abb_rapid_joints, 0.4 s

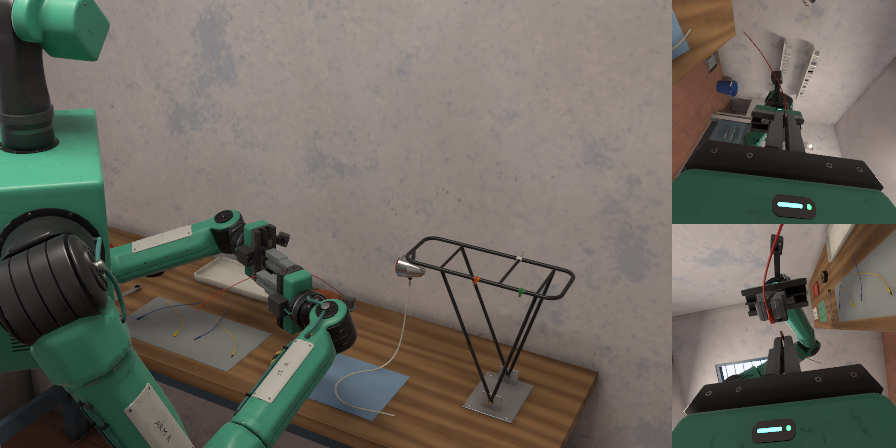R joints 21 0 -38 93 -83 73 21, 423 188 1012, -39 92 0, 0 0 -100, 3. L joints -9 29 5 117 111 -59 20, 474 206 1017, 39 -92 1, 0 1 100, 5. Torso joints 711. Camera 142 -1233 1796, 26 87 -42, 96 -27 3
T_ROB_R: MoveAbsJ [21.5,-0.4,-38.3,93.2,-82.9,72.9,21.1], vmax, fine, tool0;
T_ROB_R: g_MoveTo 2.9;
T_ROB_L: MoveAbsJ [-8.8,29.1,4.8,117.4,110.9,-59.2,20.0], vmax, fine, tool0;
T_ROB_L: g_MoveTo 5.1;
Set_torso [711.1];

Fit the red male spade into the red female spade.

T_ROB_R: MoveAbsJ [22.3,-0.5,-37.9,92.5,-82.4,73.2,21.1], vmax, fine, tool0;
T_ROB_R: g_MoveTo 0.0;
T_ROB_L: g_MoveTo 0.0;
